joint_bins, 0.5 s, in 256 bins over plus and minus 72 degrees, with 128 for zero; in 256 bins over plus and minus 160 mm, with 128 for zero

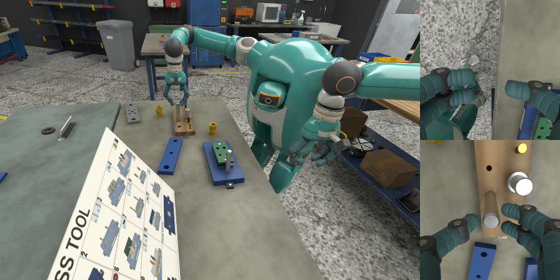R joints 80 84 -61 119 98 -89 -101, 398 -295 125, -1 -1 -100, -90 44 0, 24, tips 0 -21 145, 12 21 147, -12 20 147. L joints 96 100 -74 126 -72 87 21, 348 330 176, 0 0 -100, 89 -45 0, 30, tips 0 24 130, 12 -23 131, -12 -23 131. Torso joints 471. Base. Camera 834 517 553, -51 -65 -57, -80 60 3

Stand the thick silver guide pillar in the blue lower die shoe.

127 128 128 128 127 129 128 17 128 131 128 128 124 128 128 122 128 128 128 128 128 128 128 128 61 128 128 128 128 128 128 128 128 128 128 128 128 128
